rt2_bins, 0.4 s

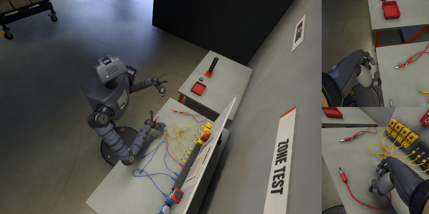R 417 73 60, -8 28 -96, 96 29 0, 16, tips 17 26 107, 17 69 108, 7 44 74, -10 40 66, -22 39 60. L 364 375 138, 44 -42 -79, -9 -90 43, 14, tips 17 -27 107, 17 -67 108, 6 -44 74, -10 -40 66, -21 -39 59. Base. Camera 482 -579 1311, -8 57 -82, 95 29 11

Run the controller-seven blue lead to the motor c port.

0 129 80 162 124 128 217 213 128 128 128 128 128 128 128 128 128 128 128 128 128 128 128 128 128 128 128 128 128 219 128 128 128 128 128 128 128 128 128 128 128 128 128 128 128 128 128 128
